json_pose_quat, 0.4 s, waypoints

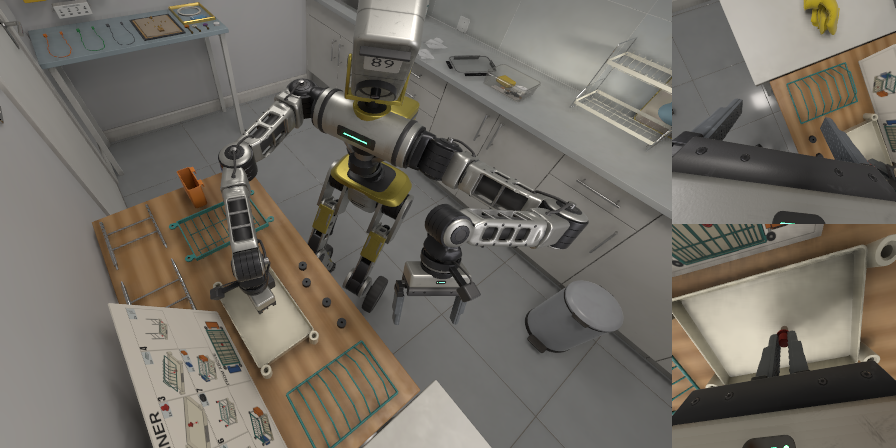R 542 -1 50, 0 0 -100, -35 -94 0, 12. L 426 365 255, 35 24 -91, 57 -82 0, 110. Base. Camera 739 303 852, -54 -28 -79, -55 84 7
{"right": {"position": [0.542, -0.001, 0.050], "rotation": [0.000, -0.984, 0.176, 0.001], "gripper": 0.012}, "left": {"position": [0.426, 0.365, 0.255], "rotation": [0.065, -0.931, -0.293, -0.207], "gripper": 0.110}, "base": [0.000, 0.000, 0.000]}

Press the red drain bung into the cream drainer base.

{"right": {"position": [0.541, -0.001, 0.028], "rotation": [0.000, -0.984, 0.176, 0.000], "gripper": 0.000}}
